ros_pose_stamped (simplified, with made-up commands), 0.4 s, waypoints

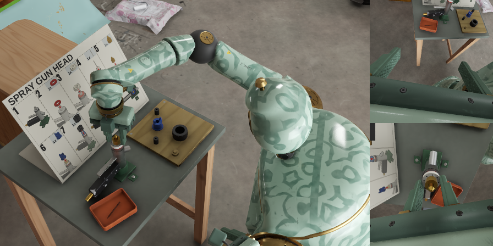R 603 -64 154, 0 0 -100, -100 -2 0, 31. L 276 272 317, 61 -45 -65, -59 -80 -1, 110. Base. Camera 213 651 1125, 17 -64 -75, -96 -27 1
right_pose: {position: {x: 0.6032, y: -0.0643, z: 0.1539}, orientation: {x: 0.714, y: -0.700, z: 0.000, w: 0.002}}
right_gripper: {position: 0.0309}
left_pose: {position: {x: 0.2757, y: 0.2719, z: 0.3167}, orientation: {x: 0.862, y: -0.286, z: 0.398, w: 0.128}}
left_gripper: {position: 0.1100}
base: {forward: 0.0000, left: 0.0000, turn_left: 0.000}

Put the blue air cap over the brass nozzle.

right_pose: {position: {x: 0.6032, y: -0.0643, z: 0.1707}, orientation: {x: 0.890, y: -0.456, z: 0.000, w: 0.002}}
left_pose: {position: {x: 0.2757, y: 0.2719, z: 0.3168}, orientation: {x: 0.862, y: -0.286, z: 0.398, w: 0.128}}
base: {forward: 0.0001, left: 0.0002, turn_left: 0.000}
